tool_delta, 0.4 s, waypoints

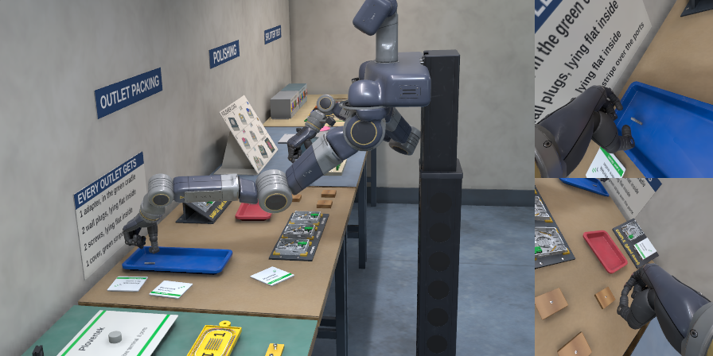R 89 630 2310, 0 100 0, -95 0 -31, 0, tips 17 39 106, 19 51 107, 6 43 69, -10 41 61, -21 40 55. L -375 713 1757, 0 100 0, 73 0 -68, 19, tips 16 -24 106, 17 -71 108, 7 -43 74, -10 -40 66, -22 -39 60. Base. Camera 756, -1 28 96, 100 4 0

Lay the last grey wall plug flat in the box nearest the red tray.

R500500500t500501499i500498499m500500500r500500500l500500500 L503500547500500501499t500500500i500500500m500500500r500500500l500500500 B500500500
